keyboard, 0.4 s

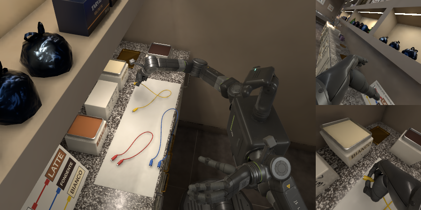R -81 1076 1228, -31 92 -25, -12 23 97, 2, tips 17 34 106, 18 57 108, 6 45 63, -10 42 56, -22 41 51. L 139 648 382, -94 16 31, 34 21 92, 96, tips 15 12 123, 21 -106 124, 4 -106 125, -13 -107 122, -28 -104 102. Base. Camera 2046, 3 71 70, 100 -4 0

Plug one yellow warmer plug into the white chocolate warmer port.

R> a23 f22 w61 k4 e14 l1 x1
